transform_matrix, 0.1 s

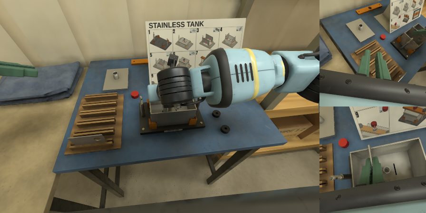R 532 -51 107, 64 3 -77, 5 -100 0, 3. L 520 310 243, 57 -57 -59, -71 -71 0, 13. Base. Head -5 50. Camera 180 -7 466, 64 -6 -77, -9 -100 0
right matrix: 0.765 0.050 0.642 0.532 0.036 -0.999 0.035 -0.051 0.643 -0.003 -0.766 0.107; gripper: 0.003
left matrix: 0.419 -0.709 0.567 0.520 -0.421 -0.705 -0.571 0.310 0.805 0.000 -0.593 0.243; gripper: 0.013
base: 0.000 0.000 0.000
head: -0.089 0.872

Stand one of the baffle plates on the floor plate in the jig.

right matrix: 0.765 0.032 0.643 0.532 0.023 -0.999 0.023 -0.051 0.643 -0.003 -0.766 0.094; gripper: 0.000
left matrix: 0.418 -0.709 0.567 0.519 -0.421 -0.705 -0.571 0.310 0.805 0.000 -0.593 0.243
